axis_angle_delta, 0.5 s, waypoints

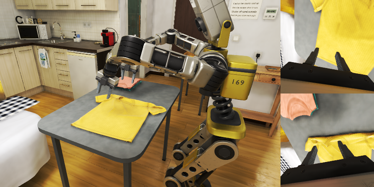R 548 -138 149, 17 0 -98, -98 2 -17, 68. L 566 136 154, 33 0 -94, -94 1 -33, 54. Base. Camera 81 867 545, 32 -85 -41, -93 -36 2

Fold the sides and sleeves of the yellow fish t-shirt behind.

right position: -1.4 3.5 -4.7; rotation: 0.01 1.00 -0.08 5.9; gripper: 9.4
left position: -2.6 1.9 -5.1; rotation: 0.00 1.00 -0.03 11.2; gripper: 6.6
base: 0.0 0.0 0.0
